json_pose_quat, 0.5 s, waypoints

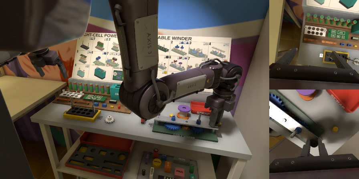R 344 -508 62, 0 0 -100, 66 -75 0, 22. L 408 218 184, 34 0 -94, 0 -100 0, 110. Base. Camera -238 -291 457, 89 16 -43, 19 -98 1
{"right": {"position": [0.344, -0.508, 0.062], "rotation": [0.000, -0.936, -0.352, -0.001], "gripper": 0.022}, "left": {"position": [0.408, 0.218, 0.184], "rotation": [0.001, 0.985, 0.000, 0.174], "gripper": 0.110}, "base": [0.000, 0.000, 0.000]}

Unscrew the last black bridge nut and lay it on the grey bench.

{"right": {"position": [0.345, -0.508, 0.062], "rotation": [-0.002, -0.583, -0.813, 0.001], "gripper": 0.000}, "left": {"position": [0.408, 0.217, 0.184]}}
